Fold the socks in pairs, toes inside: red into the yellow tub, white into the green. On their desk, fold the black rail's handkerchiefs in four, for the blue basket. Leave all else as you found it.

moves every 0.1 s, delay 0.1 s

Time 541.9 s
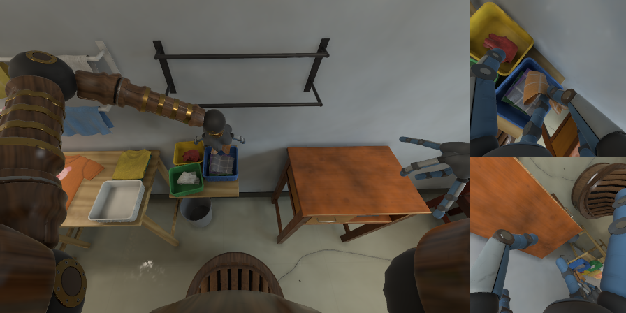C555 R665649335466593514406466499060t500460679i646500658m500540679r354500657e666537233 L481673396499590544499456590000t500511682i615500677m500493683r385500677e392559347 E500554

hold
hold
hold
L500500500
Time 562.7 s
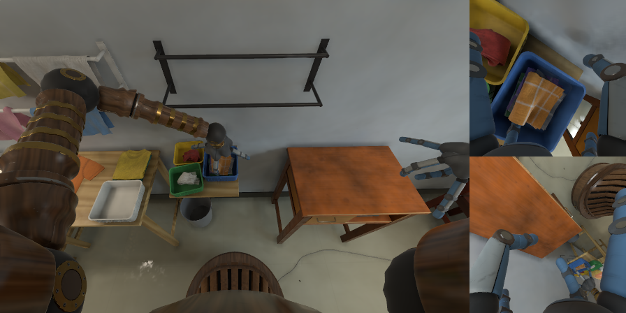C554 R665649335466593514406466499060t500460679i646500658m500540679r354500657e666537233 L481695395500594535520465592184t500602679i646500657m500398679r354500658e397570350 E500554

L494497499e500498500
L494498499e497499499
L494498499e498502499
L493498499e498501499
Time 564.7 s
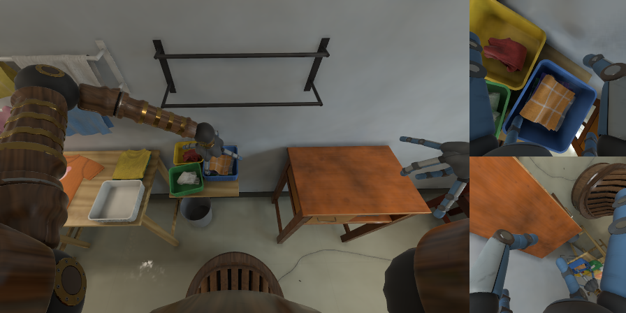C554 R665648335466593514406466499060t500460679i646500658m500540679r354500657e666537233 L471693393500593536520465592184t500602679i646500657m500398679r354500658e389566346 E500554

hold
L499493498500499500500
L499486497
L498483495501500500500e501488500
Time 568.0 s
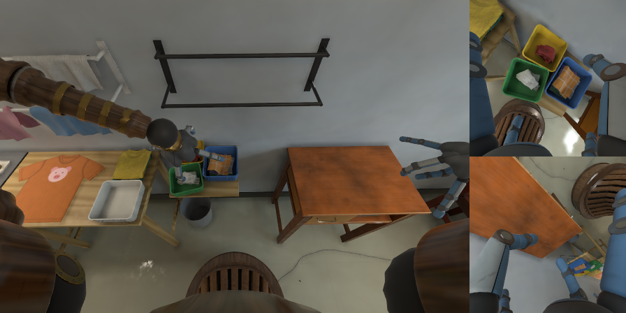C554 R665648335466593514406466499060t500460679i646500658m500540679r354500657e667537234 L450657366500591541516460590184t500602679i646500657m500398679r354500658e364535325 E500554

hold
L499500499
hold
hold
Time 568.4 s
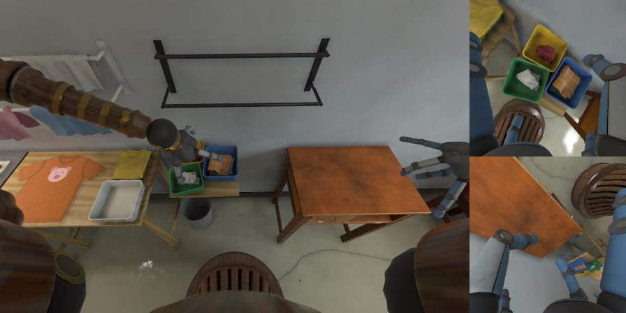C554 R665648335466593514406466499060t500460679i646500658m500540679r354500657e667537234 L450657366500591541516460590184t500602679i646500657m500398679r354500658e364535325 E500554

hold
hold
hold
hold
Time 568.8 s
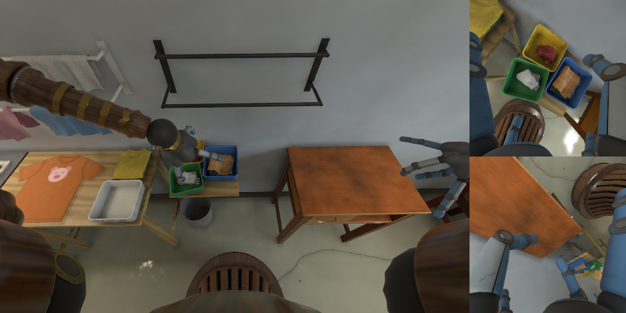C554 R665648335466593514406466499060t500460679i646500658m500540679r354500657e667537234 L450657366500591541516460590184t500602679i646500657m500398679r354500658e364535325 E500554

hold
hold
hold
hold
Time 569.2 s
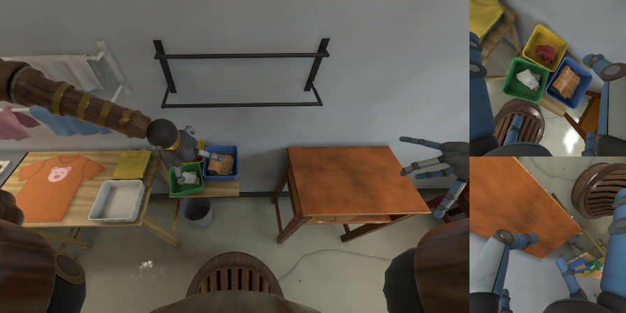C554 R665648335466593514406466499060t500460679i646500658m500540679r354500657e667537234 L450657366500591541516460590184t500602679i646500657m500398679r354500658e364535325 E500554

done
